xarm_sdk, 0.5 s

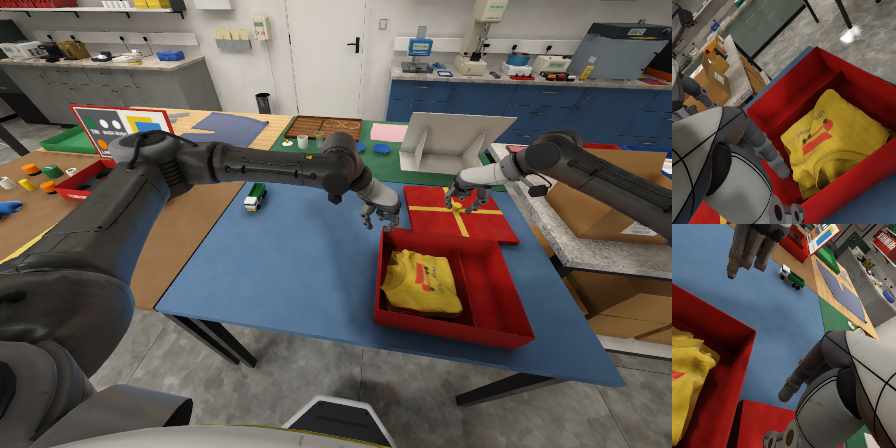R 665 -267 196, 10 -4 -99, 32 95 0, 20, tips 14 25 134, 17 74 135, 7 47 80, -11 43 71. L 565 -41 183, 9 -1 -100, 4 100 -1, 17, tips 15 -27 134, 17 -74 135, 6 -47 81, -11 -44 71. Base. Head 9 46. Camera 136 11 627, 69 10 -72, 15 -99 0
right.set_servo_cartesian([665.3, -266.7, 195.8, -179.8, 6.1, 161.3])
right.set_gripper_position(161)
right.move_thumb(14.3, 24.6, 134.2)
right.move_index(16.5, 74.3, 135.2)
right.move_middle(7.1, 46.8, 80.0)
right.move_ring(-10.7, 43.5, 71.3)
left.set_servo_cartesian([564.9, -41.0, 182.9, -179.6, 5.3, 177.7])
left.set_gripper_position(140)
left.move_thumb(14.8, -27.3, 133.9)
left.move_index(16.6, -74.1, 135.2)
left.move_middle(6.3, -47.0, 80.6)
left.move_ring(-10.7, -43.6, 71.1)
base.move(0.0, 0.0, 0.0)
head.move(8.5, 45.8)

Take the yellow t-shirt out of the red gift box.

right.set_servo_cartesian([633.7, -208.7, 167.1, -180.4, 9.7, 169.5])
right.set_gripper_position(138)
right.move_thumb(14.1, 28.9, 133.4)
right.move_index(16.6, 71.1, 134.7)
right.move_middle(7.1, 46.8, 79.7)
right.move_ring(-10.7, 43.5, 70.7)
left.set_servo_cartesian([568.7, -8.4, 183.2, -179.8, 5.8, 177.7])
left.set_gripper_position(142)
left.move_thumb(14.9, -27.1, 133.9)
left.move_index(16.0, -74.7, 135.2)
left.move_middle(6.2, -47.0, 80.6)
left.move_ring(-10.7, -43.5, 71.5)
